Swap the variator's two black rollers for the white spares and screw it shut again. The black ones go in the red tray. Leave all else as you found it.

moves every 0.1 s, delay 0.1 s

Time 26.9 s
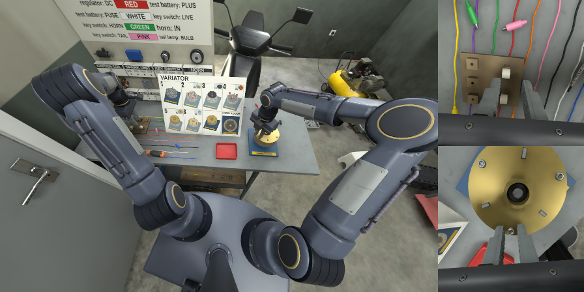C559 R549646350501600500555500416016e587554289 L394650376500600500502500400029e424554313 E517559

R501500499501558500484
R501500498501538500500
hold
R501500499500502500500
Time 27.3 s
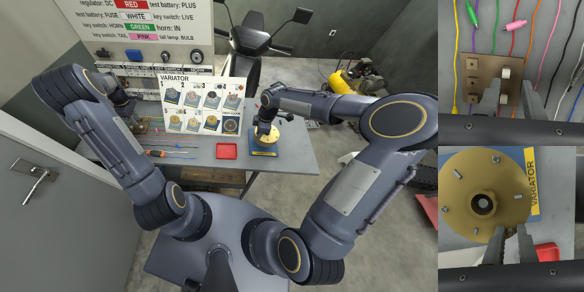C559 R549646350500600500481500402016e582551288 L394650376500600500502500400029e424554313 E517559

hold
hold
hold
hold
R500500499500475500500e509507503
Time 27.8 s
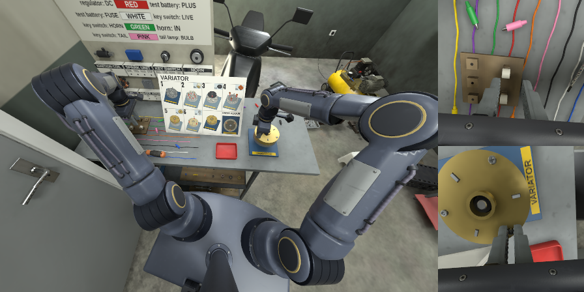C559 R549646350500600500479500402007e581551288 L394650376500600500502500400029e424554313 E517559

R500500498500450500500
R500500498500439501500
R500500499499438500500
R500500499499439500500e516513506
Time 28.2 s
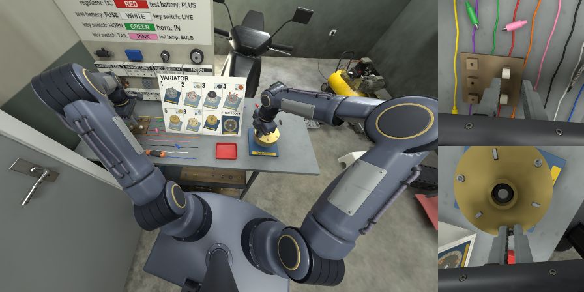C559 R549646350500600501544500410007e586553289 L394650376501600500502500400029e424554313 E517559

R500500499500437500500
R500500499500438501500
R500500499500438500500e514514505
R500500499500437500500
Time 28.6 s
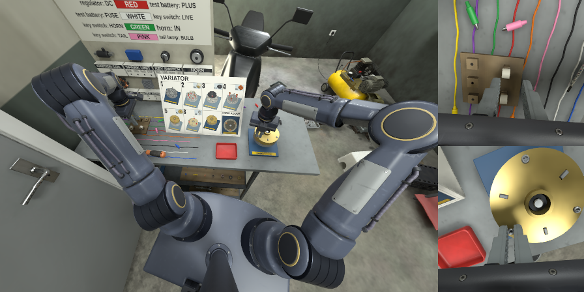C559 R549646350500600500598500480007e592558291 L394650376501600500502500400029e424554313 E517559

R500500499500438500500
R500500499499438500500e512515505
R500500499499438500500
R500500499500437500500
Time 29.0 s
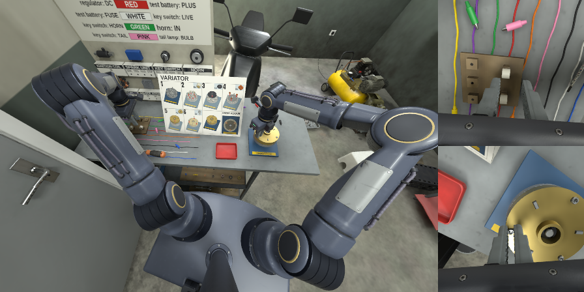C559 R549646350501600500584499554007e597563292 L394650376501600500502500400029e424554313 E517559

R500500499500437501500e512516505
R500500499500437501500
R500500499500437501500
R500500499500437500500e509517505
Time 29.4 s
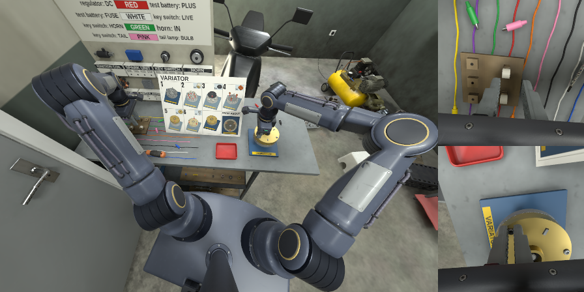C559 R549646350500600500499500600007e601569294 L393651376500600500502500400029e424554313 E517559

R500500499500437500500
R500500499500438500500
R500500498500437500500e507516504
R500500498500438500500
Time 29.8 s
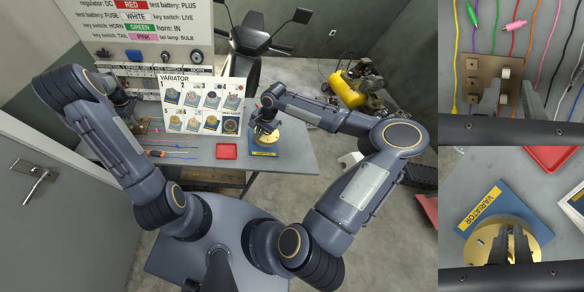C559 R549646350501600500428500569007e604575296 L393651375501600500502500400029e424554313 E517559

R500500499500441500500
R500500499500463500500e504511503
R500500498500486501500
hold
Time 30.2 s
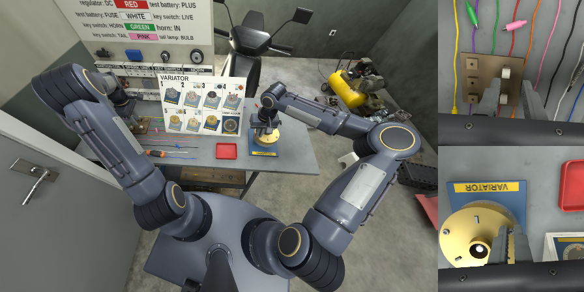C559 R549646350501600500400501499007e607580297 L393650376500600500502500400029e424554313 E517559

R500500499500500500500
hold
hold
R501500499500500500510
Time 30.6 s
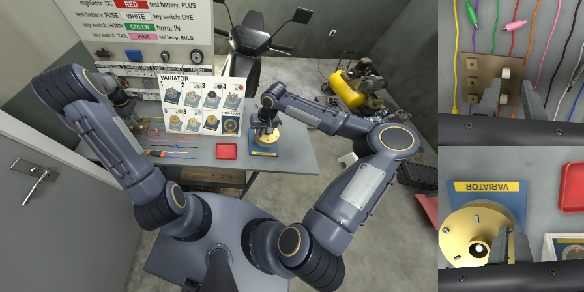C559 R549646350501600500400501498007e607581297 L393650376500600500502500400029e424554313 E517559

hold
hold
hold
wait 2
R500498498
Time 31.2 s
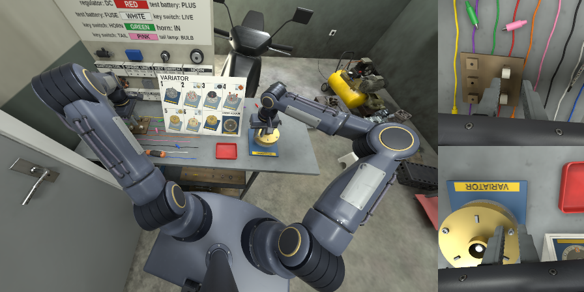C559 R549646350501600500400501498017e607581297 L394650375500600500502500400029e424554313 E517559

R500492499500502501500
R501486499500505501500
R502488501500516500500
R503494502500529500500
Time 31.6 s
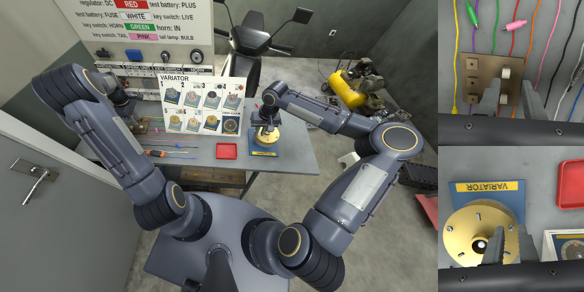C559 R549643350500600500400500501017e607580296 L394650375500600500502500400029e424554313 E517559

R504498504500543500500
R505500505500552500500e496493499
R506500506500557500500e495493500
R506499506500558500500e494491499
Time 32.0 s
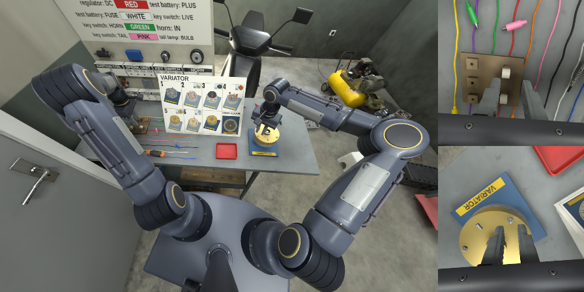C559 R551642352500600500422500563017e605576296 L394650376500600500502500400029e424554313 E517559

R506499507501559500500e492490499
R505499506500559500500e492491499
R506499506500559500500e492491500
R505499506500559500500e492491500
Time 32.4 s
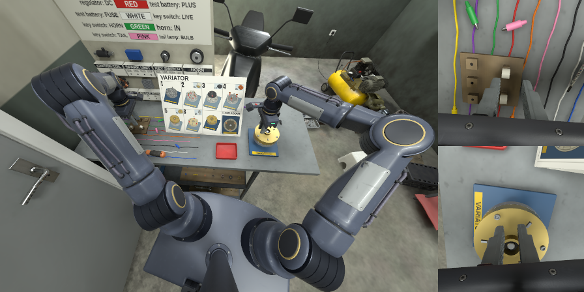C559 R553642356500600500495500600017e602571295 L394650375500600500502500400029e424554313 E517559

R506500506500559500500e491491500
R506499506500559500500e491492500
R506499506500558500500e491492500
R505499506501559500500e490493501
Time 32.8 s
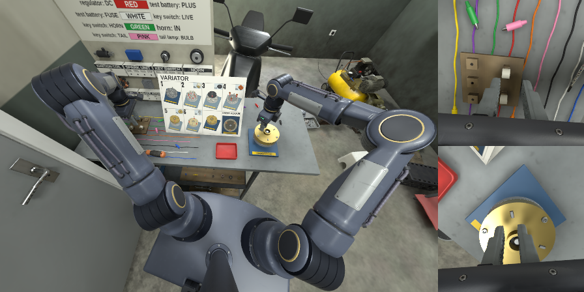C559 R555642359500600500572500569017e598568295 L394650375500600500502500400029e424554313 E517559

R505499506501560500500e490493501
R505499506500558500500e490494502
R506499506500558500500e490494502
R506500506500559500500
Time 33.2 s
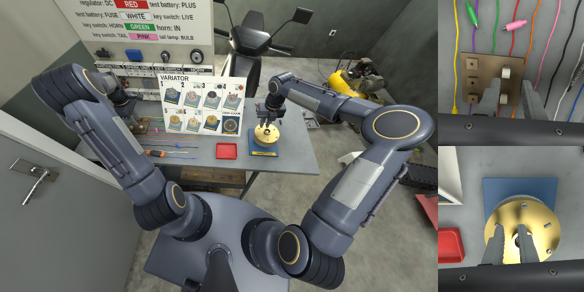C559 R557642362500600500600500492017e594564295 L394650376500600500502500400029e424554313 E517559

R506500506500559500500
R505499506500558500500
R505499506501560500500e490496502
R505499506501559500500
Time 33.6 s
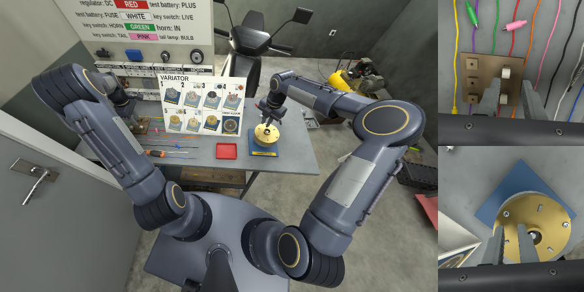C559 R559642364500600499568499426017e589562295 L394650375500600500502500400029e424554313 E517559

R506499506501558500500
R505499506500554500500
R505501504500545500500
R504503503500534500500
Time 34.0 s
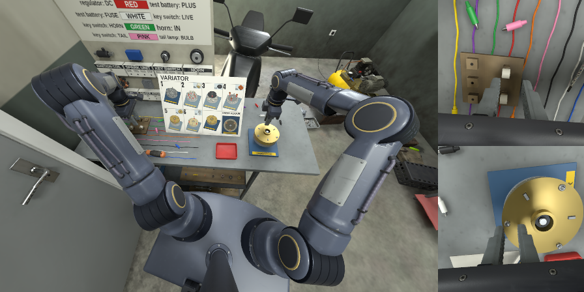C559 R561642367500600500492500400017e585560296 L394650375500600500502500400029e424554313 E517559

R502508501501520500500e499504504
R501512500501509500500
R501510498
R501504499500500500483
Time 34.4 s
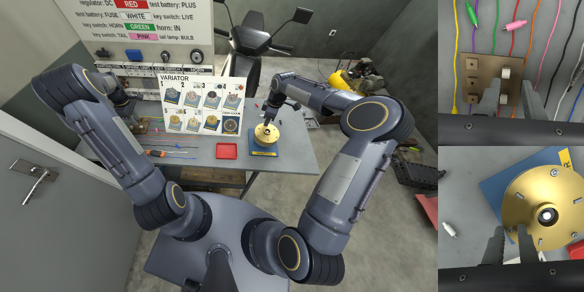C559 R562645369500600500459500409017e583560297 L394650375500600500502500400029e424554313 E517559

hold
hold
hold
hold
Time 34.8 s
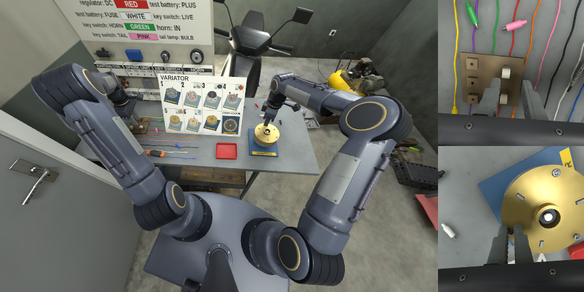C559 R562647369500600500459500409008e583561298 L394650375500600500502500400029e424554313 E517559

hold
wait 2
R501499499500475500500
R501499499500450500500
R501499499500438500500
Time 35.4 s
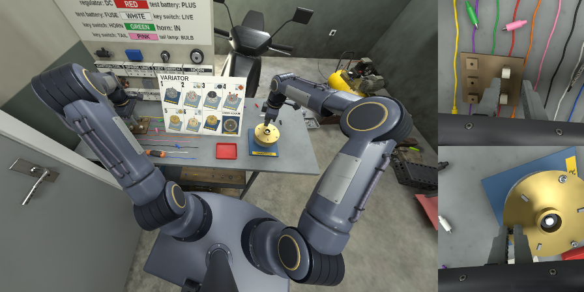C559 R562647369500600500480500402007e584561298 L394650375501600500502500400029e424554313 E517559

R501499499500437500500e514511502
R501499499500438500500
R501499499500438500500
R501499499500437500500
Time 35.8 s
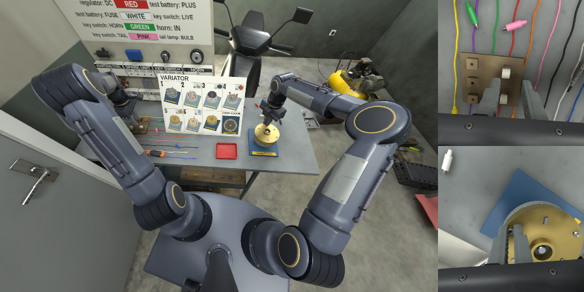C559 R562646369500600500564500423007e589565298 L394650375501600500502500400029e424554313 E517559

R500499499500437500500e512512503
R500499499500438500500
R500499499500438500500
R500499499500438500500
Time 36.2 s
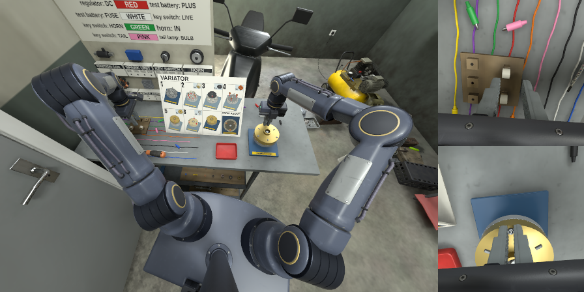C559 R562647368501600500600499503007e594569299 L393651375500600500502500400029e424554313 E517559

R500499499500437500500e509513503
R500499499500438500500
R500499499500437501500
R500499499500437501500
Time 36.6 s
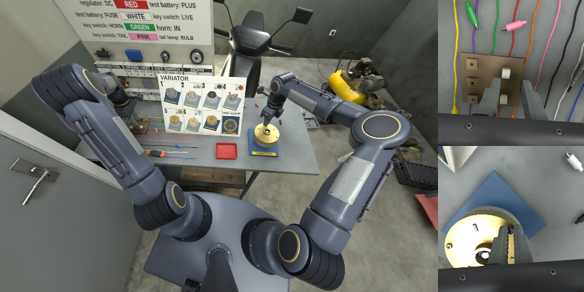C559 R562647368501600500560499580007e597573300 L393651375501600500502500400029e424554313 E517559

R500499499500438500500e507513503
R500499499500437500500
R500498499500437500500
R500498499500437500500e505512503
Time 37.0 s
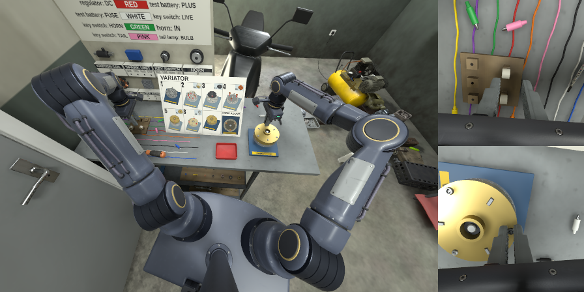C559 R562646369500600500475500597007e600578300 L393650375500600500502500400029e424554313 E517559

R500498499500437500500
R500498499500438501500
R500498499500442501510
R500498498500463500509e503508502
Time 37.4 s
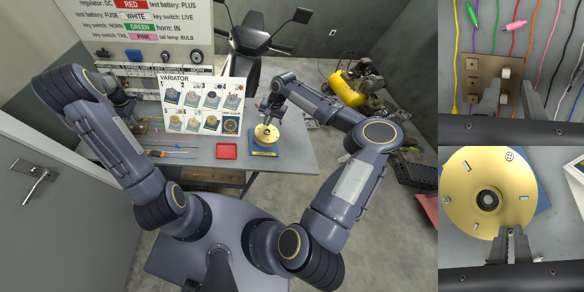C559 R562646369500600500409500541007e602582301 L393650375500600500502500400029e424554313 E517559

R500498498500485500500
hold
hold
R501500499
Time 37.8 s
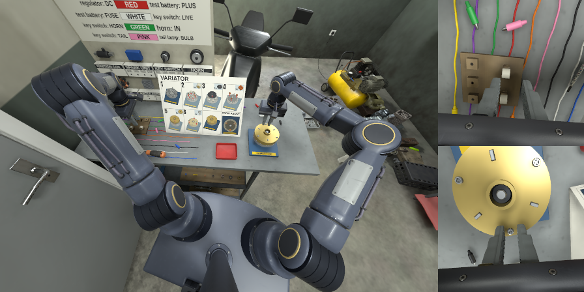C559 R562646368500600500402500519016e603584302 L393651375501600500502500400029e424554313 E517559

R501500499500504500500
R501499499500525500500
R501498499501547500500
R501498499501559500500e496491498
